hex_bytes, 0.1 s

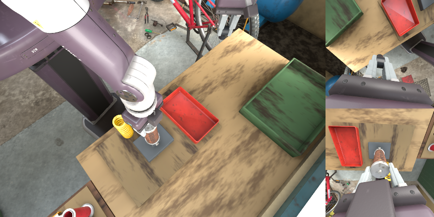R -61 484 174, -1 100 0, -58 -1 -81, 52. L 181 424 461, -1 100 0, -100 -1 7, 20. Base. Camera 721, -3 91 41, 100 4 0

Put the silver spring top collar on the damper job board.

8008008008008008008DC800800800800800800FEF800800800
